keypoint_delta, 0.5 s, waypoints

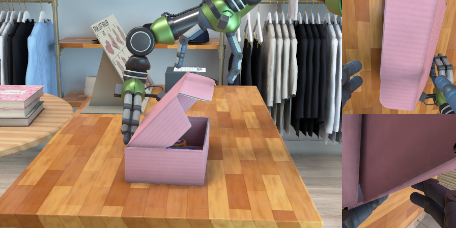R -100 372 1163, -5 67 -74, 18 -72 -67, 28, tips 0 -23 145, 12 23 147, -12 22 147. L 76 207 1114, -24 97 3, -97 -25 8, 100, tips 0 59 146, 12 -58 147, -12 -58 147. Base. Camera 422, 0 27 96, 100 0 0

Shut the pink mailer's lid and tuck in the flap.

R501500500499504502501497496t500500500i500500500m500500500 L433519506602545492563468495t500488500i500512500m500511500
